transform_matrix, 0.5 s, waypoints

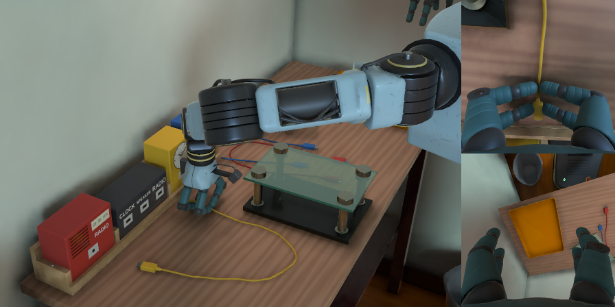R 363 -392 1078, 0 0 -100, 0 100 0, 112, tips 19 -66 131, 19 66 131, -19 66 131, -19 -66 131. L 456 315 775, -2 -1 -100, -32 95 0, 2, tips 19 10 107, 19 -9 105, -19 -13 108, -19 13 108. Base. Camera -352 1058 1599, 60 -61 -52, -71 -70 1
right matrix: -1.000 0.001 -0.002 0.363 0.001 1.000 0.000 -0.392 0.002 0.000 -1.000 1.078; gripper: 0.112; thumb: 0.019 -0.066 0.131; index: 0.019 0.066 0.131; middle: -0.019 0.066 0.131; ring: -0.019 -0.066 0.131
left matrix: -0.948 -0.318 -0.019 0.456 -0.318 0.948 -0.010 0.315 0.021 -0.003 -1.000 0.775; gripper: 0.002; thumb: 0.019 0.010 0.107; index: 0.019 -0.009 0.105; middle: -0.019 -0.013 0.108; ring: -0.019 0.013 0.108
base: 0.000 0.000 0.000

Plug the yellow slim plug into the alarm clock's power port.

right matrix: -1.000 0.001 0.000 0.363 0.001 1.000 -0.001 -0.393 0.000 -0.001 -1.000 1.078
left matrix: -0.948 -0.318 -0.019 0.456 -0.318 0.948 -0.011 0.314 0.022 -0.004 -1.000 0.806; gripper: 0.007; thumb: 0.019 0.012 0.109; index: 0.019 -0.011 0.109; middle: -0.019 -0.011 0.109; ring: -0.019 0.011 0.109
